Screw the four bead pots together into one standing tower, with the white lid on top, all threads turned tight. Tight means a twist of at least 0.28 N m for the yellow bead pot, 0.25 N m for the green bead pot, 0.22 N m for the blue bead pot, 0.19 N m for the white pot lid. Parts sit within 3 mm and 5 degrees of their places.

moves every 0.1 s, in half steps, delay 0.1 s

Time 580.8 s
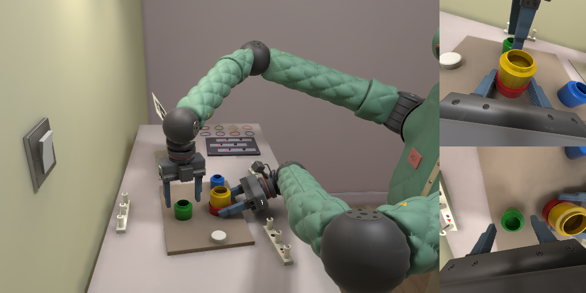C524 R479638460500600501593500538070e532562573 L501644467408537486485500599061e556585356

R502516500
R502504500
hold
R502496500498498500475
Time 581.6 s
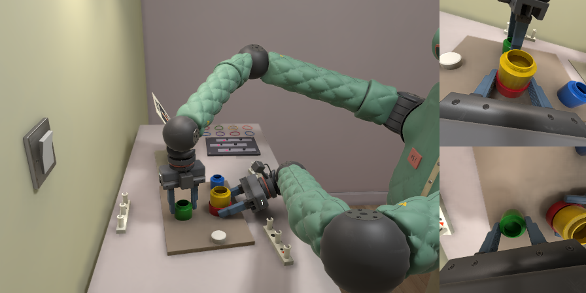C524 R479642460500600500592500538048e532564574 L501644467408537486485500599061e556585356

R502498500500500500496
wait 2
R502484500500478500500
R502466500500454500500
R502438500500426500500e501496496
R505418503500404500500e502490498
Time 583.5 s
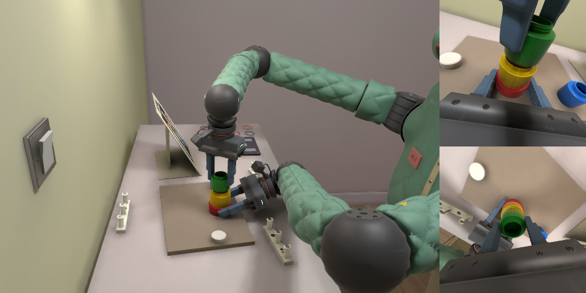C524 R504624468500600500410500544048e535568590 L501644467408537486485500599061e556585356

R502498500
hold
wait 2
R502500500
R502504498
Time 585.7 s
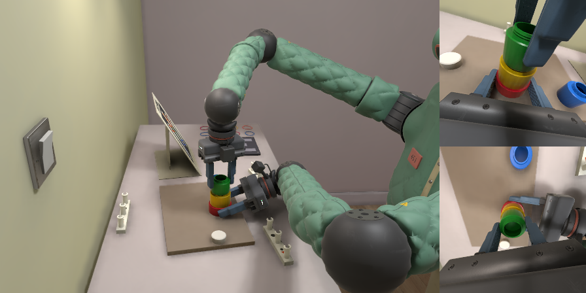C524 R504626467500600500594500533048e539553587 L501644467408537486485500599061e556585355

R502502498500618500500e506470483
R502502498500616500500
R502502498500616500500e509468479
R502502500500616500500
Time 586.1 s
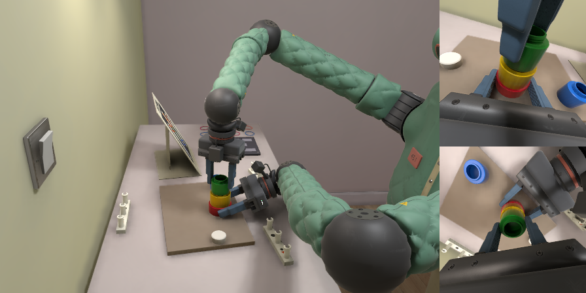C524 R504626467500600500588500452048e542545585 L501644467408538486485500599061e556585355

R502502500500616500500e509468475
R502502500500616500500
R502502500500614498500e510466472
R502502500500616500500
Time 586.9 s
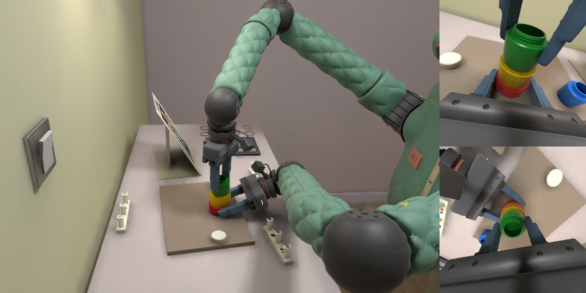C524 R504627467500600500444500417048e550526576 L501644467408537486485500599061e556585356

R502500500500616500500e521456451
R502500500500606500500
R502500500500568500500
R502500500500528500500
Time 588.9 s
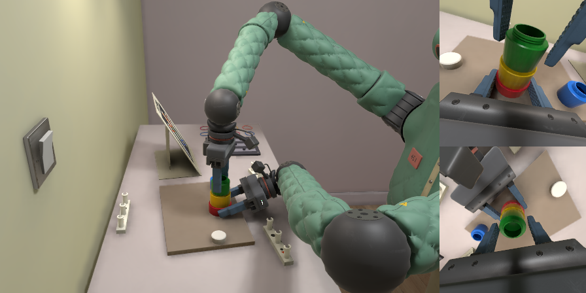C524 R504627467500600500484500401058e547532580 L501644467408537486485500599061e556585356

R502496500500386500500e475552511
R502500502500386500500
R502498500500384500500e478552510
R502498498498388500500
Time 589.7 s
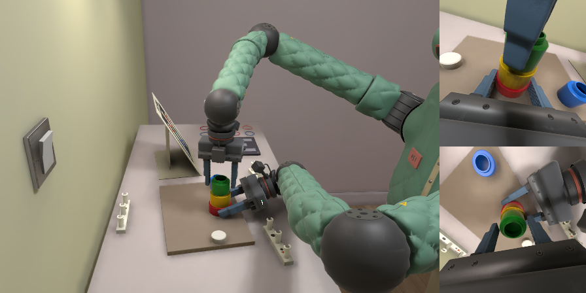C524 R504627467500600500600500493058e541549586 L501644467408537486485500599061e556585356

R502496500500386500500
R504496501500384500500e486538499
R502498500500386500500
R502498500500384500500e487538501
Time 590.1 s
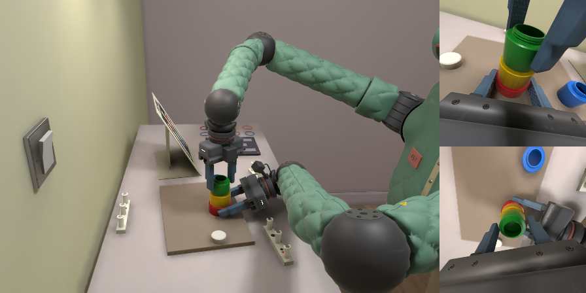C524 R504627467500600500573500569058e538557588 L501644467408537486485500599061e556585356

R502498500500384500500
R502498500500386500500e488534497
R502498500500384500500
R502496498500384500500e489534496
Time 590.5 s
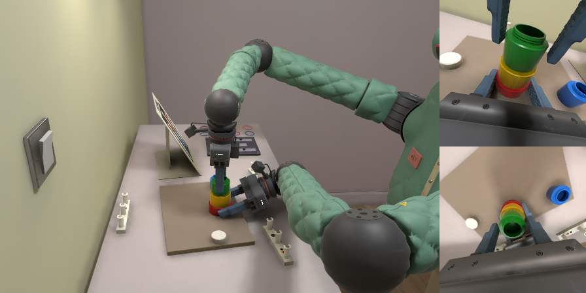C524 R504627468500600500498500600058e537563589 L501644467408537486485500599061e556585356

R502498498500386500500
R502496500500384500500e491532496
R502498500500392500500
R502496500500432500500
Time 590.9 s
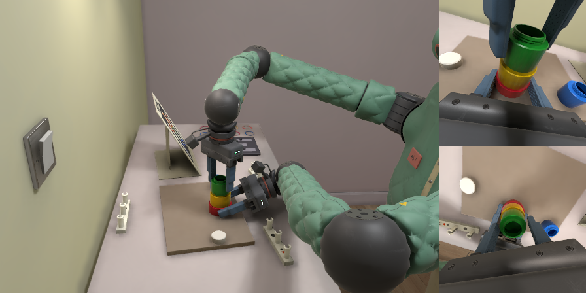C524 R504627467500600500424500565058e535568590 L501644467408537486485500599061e556585356

R502498500500474500500
hold
R502498500500500500487
hold
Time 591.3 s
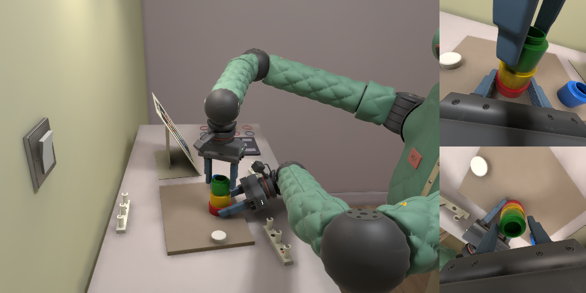C524 R504627468500600500408500539058e535570590 L501644467408537486485500599061e556585356

hold
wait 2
R502498498500502500496
hold
hold
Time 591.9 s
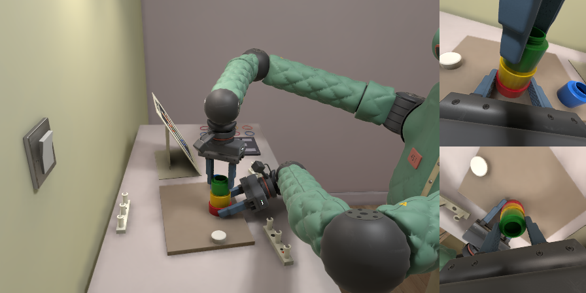C524 R504627468500600500408500539048e535570590 L501644467408537486485500599061e556585356

R502498500500542500500e499496496
R502498500500586500500
R502498500500608500500e501486494
R502498500500610500500
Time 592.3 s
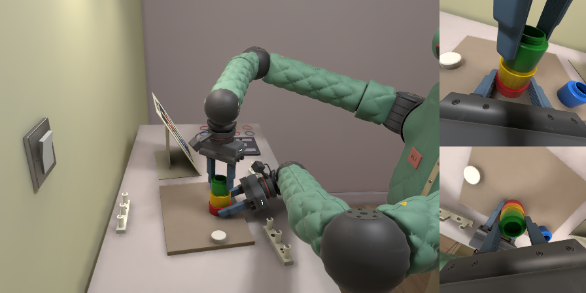C524 R504627468500600500423500564048e535568590 L501644467408537486485500599061e556585356

R502498500500608500500e502484492
R502498500500608500500
R502498500500606500500e502480490
R502498500500608500500
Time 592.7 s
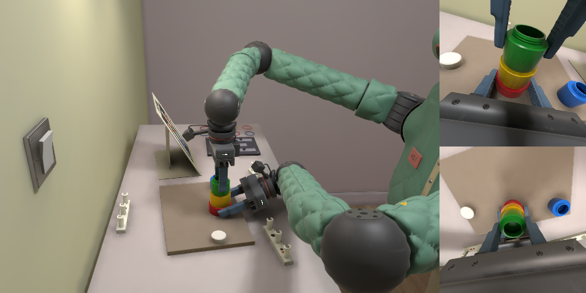C524 R504627467500600500491500600048e536564589 L501644467408537486485500599061e556585356

R502498500500608500500
R502498500500608500500e503480486
R502500500500608500500
R502500500500608500500
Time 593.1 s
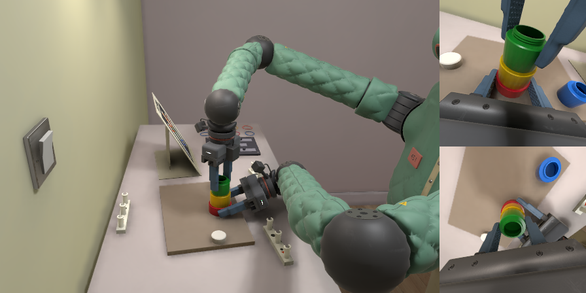C524 R504627467500600500564500577048e538558588 L501644467408537486485500599061e556585356

R502500500500606500500e503478486
R502500500500608500500
R502500500500606500500
R502500500500606500500e506476483
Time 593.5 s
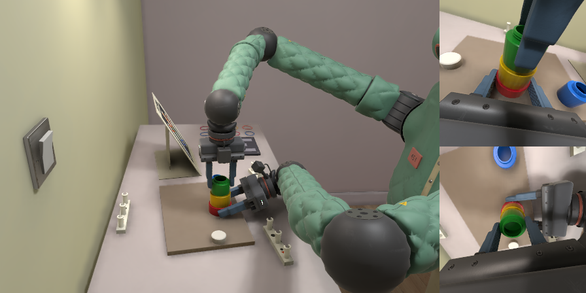C524 R504627467500600500600500509048e540551587 L501644467408537486485500599061e556585356

R502500500500608498500
R504500501500608500500
R504500501500606500500e506472481
R504500501500610498500
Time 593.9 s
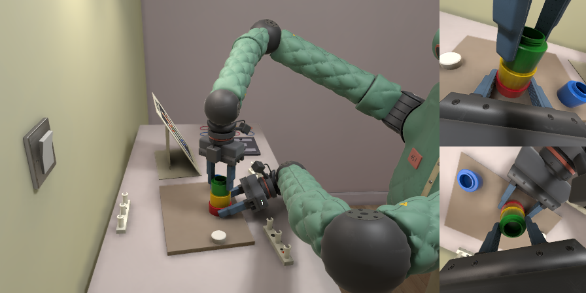C524 R503627467500600500578500437048e542545585 L501644467408537486485500599061e556585356

R504500501500608498500e507470475
R504500501500608500500
R504500501500606500500
R504500501500608498500e510468471
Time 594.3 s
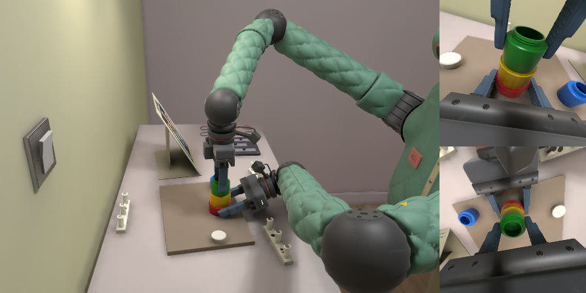C524 R503627467500600500511500401048e546536581 L501644467408537486485500599061e556585356

R504500499500610498500
R504500499500608500500
R502500498500608500500e514464464
R502500500500608500500
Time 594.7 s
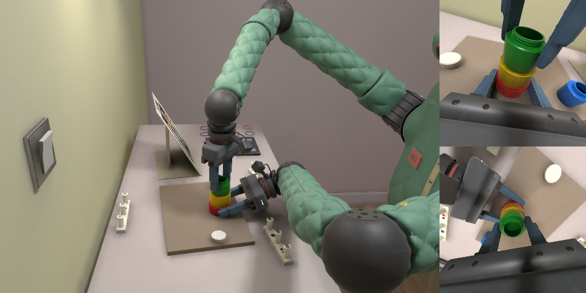C524 R504627468500600500438500422048e550527577 L502644467408537486485500599061e556585356

R502500498500608500500
R502502498500606500500 L500500500500498500500
R502500500500598500504
R502500502500576500500e515472458
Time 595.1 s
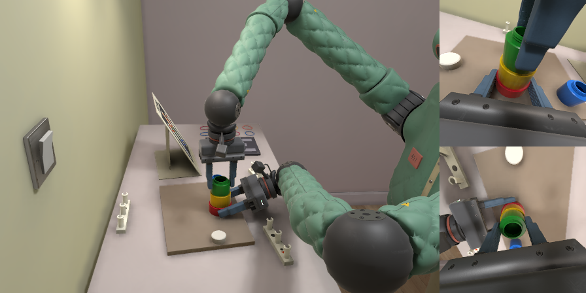C524 R504628467500600500401500486049e555517569 L502644467408538488487500599061e557585355

R502498502500546500500
R503498503500520500500
hold
hold
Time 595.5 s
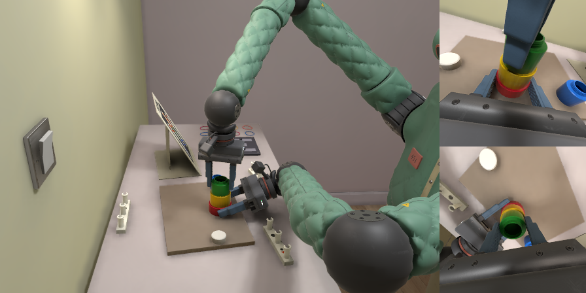C524 R504628467500600500402500520048e559512565 L502644467408537488487500599061e557585355

hold
R502498500
hold
hold
R502498500500504500516
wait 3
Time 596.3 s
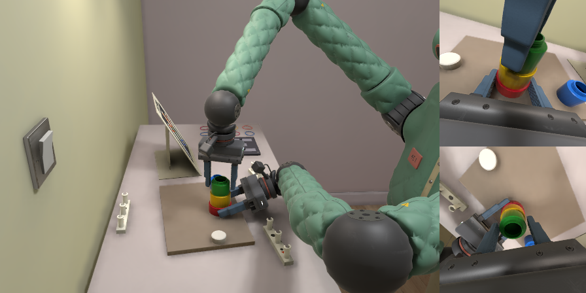C524 R504628467500600500402500521064e559512565 L501644467408537487485500599061e557585355

hold
hold
R502492502500490500500
R502486502500468500500
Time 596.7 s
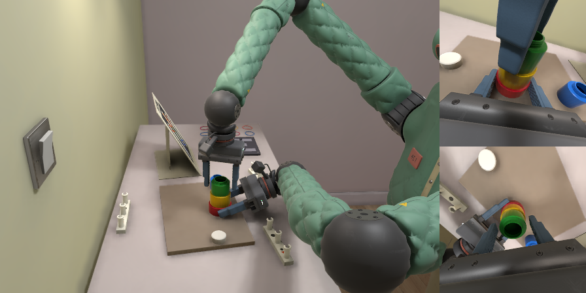C524 R504628467500600500402500521064e559511564 L501644467408537486485500599061e556585356

R502474500500442500500
R502462502500418500500
R503460507500402500500
R500472518500394500500
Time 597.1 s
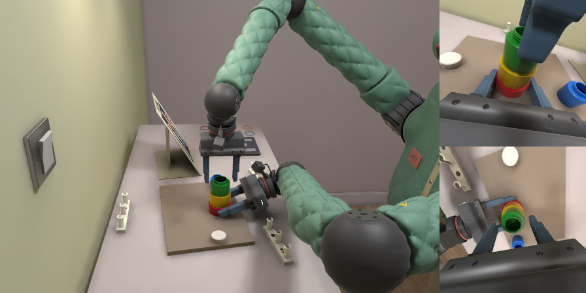C524 R504622467500600500403500474064e557515570 L501644467408537486485500599061e556585356

R499486535500396500500
R497494554500398500500e481556568
R497498573500394500500e489558579
R497498583500396500500e494560585
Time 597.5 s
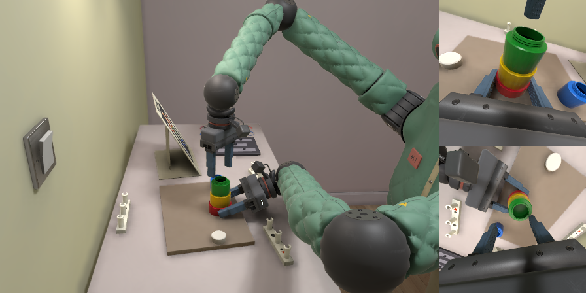C524 R503620476500600500448500414064e553525584 L501644467408537486485500599061e556585356

R495498583500396500500e498562584
R495500581500394500500e501560580
R496510565500394500500e497562563
R498526547500394500500e490562545
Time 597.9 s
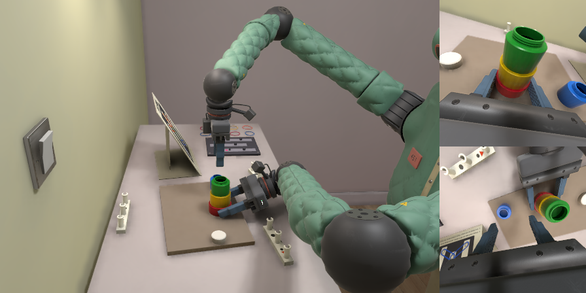C524 R502620493500600500521500402064e555536602 L501644467408537486485500599061e556585356

R499544524500394500500e480562524
R500554508500396500500e473562511
R502550502500408500500e473556500
R502538498500426500500e480544500
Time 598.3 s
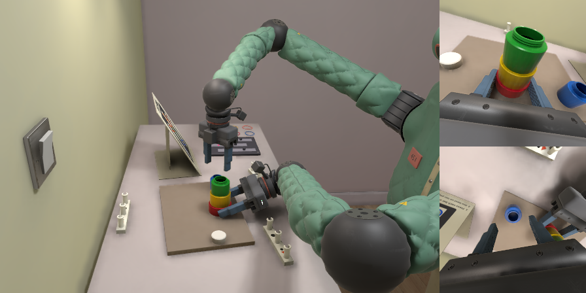C524 R501630498500600500582500443064e553547610 L501644467408537486484500599061e556585356

R502518498500452500500
R502504498500480500500
hold
hold
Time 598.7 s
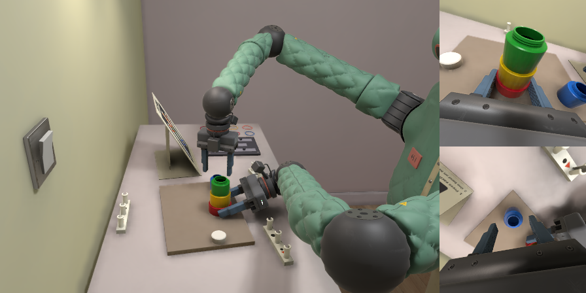C524 R501634498500600500595500470064e551553611 L501644467408537486484500599061e556585356

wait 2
R502498498
R503498497
hold
L502500500
hold
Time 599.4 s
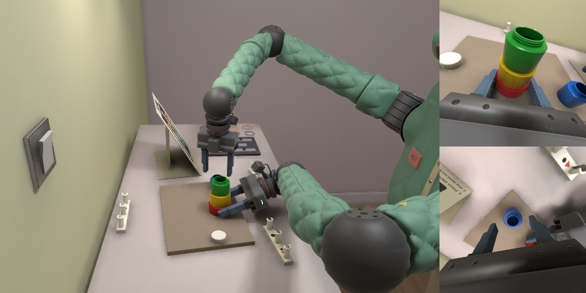C524 R501634497500600500595500469064e551553611 L501644467408537486485500599061e556585356

hold
R502510500
R502524500
R502532498
R502532498
R502526498
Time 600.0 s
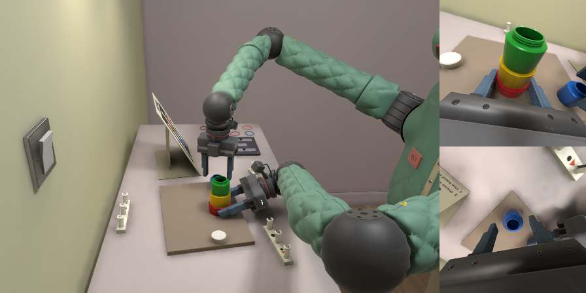C524 R501638498501600500595499469064e550555611 L501644467408537486485500599061e556585356

R502516498
hold
hold
R502496500500500502474
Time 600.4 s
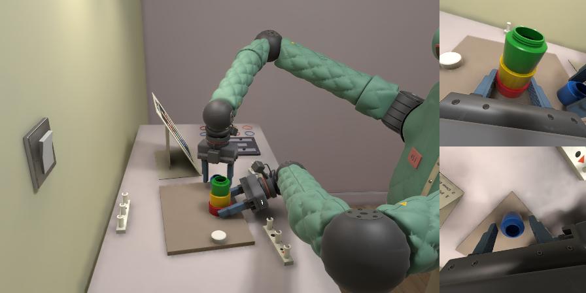C524 R501643497501600500595499469064e549557611 L501644467408537486485500599061e556585356

hold
hold
hold
hold
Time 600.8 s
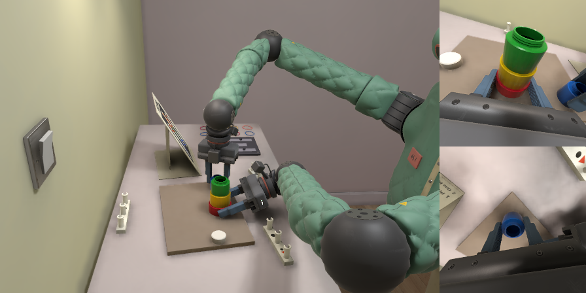C524 R501643498500600500595500469042e549557611 L501644467408537486485500599061e556585356

hold
R502486498500478500495e494502491
R502474498500454500500e495502493
R500450498500428500500e498502498
R500432500500408500500e500502500
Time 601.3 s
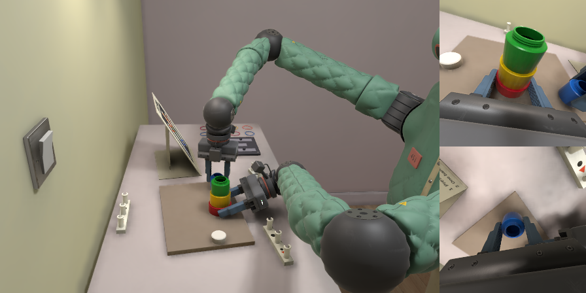C524 R501641497500600500599500484042e549556611 L501644467408537486485500599061e556585356

R502416498500396500500e502496500
R504414493500396500500
R505416478500394500500
R504430460500394500500e479500465
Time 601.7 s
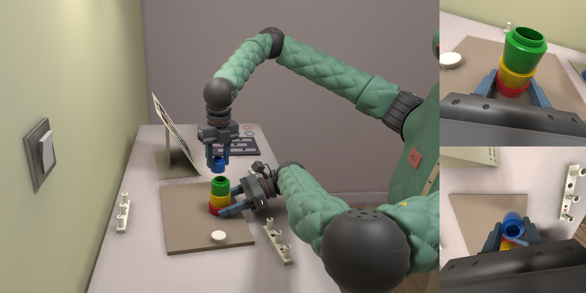C524 R501625497500600500585500552042e551555613 L501644467408537486485500599061e556585356

R507452438500394500500e467502444
R509474420502396500500e458510430
R509488410500394500500e453520422
R509494412500396502500e455524423
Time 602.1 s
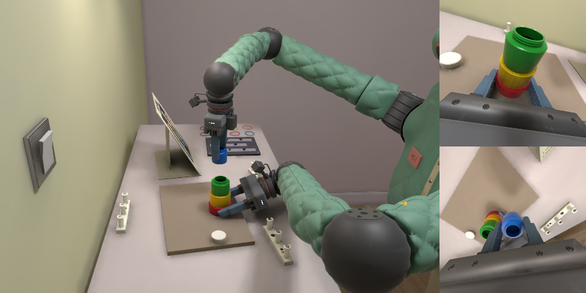C524 R502615485500600500525500597042e546554604 L501644467408537486484500599061e556585356

R508498424500394502500e459530432
R508500442500396500500e467534446
R506506464498398500500e475538466
R504510482498400500500e481538482
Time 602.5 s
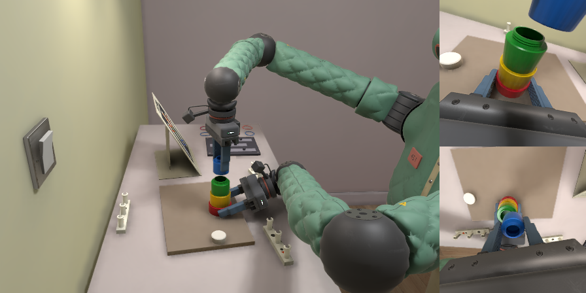C524 R504614470500600500452500588042e539558591 L501644467408537486485500599061e556585356

R503508495500416500500e486534491
R502504500500440500500e489528494
R502502500500468500500
R502500500500488500500
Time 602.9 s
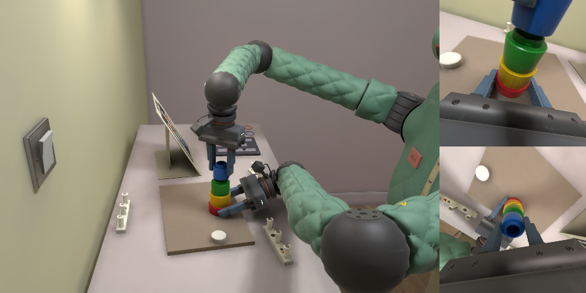C524 R504616467500600500411500545042e536563589 L501644467408537486485500599061e556585356

R502498500500498502500
hold
R502496500500500500500
hold
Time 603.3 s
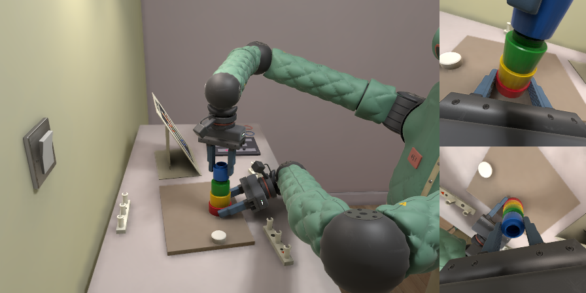C524 R504617467500600500408500540042e536564589 L501644467408537486485500599061e556585356

R502500500
R502506500
R502508500
R502506500500508500500
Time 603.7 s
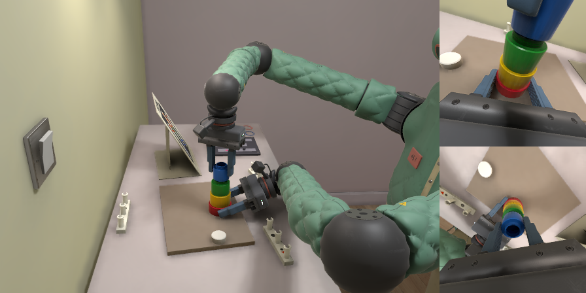C524 R504618467500600500408500540042e536565589 L501644467408537486485500599061e556585356

R502502500500546500500e499496494
R502502500500588500500
R502502500500612500500
R502502500500616500500e504480493
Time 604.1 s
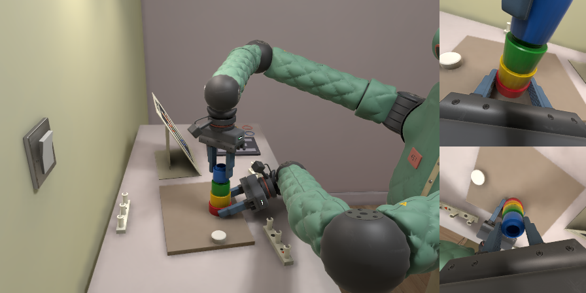C524 R504618467500600500425500566042e537563589 L501644467408537486485500599061e556585356

R502502500500614500500
R502502500500616500500e504478491
R502502500500616500500
R502502500500616500500e506474489
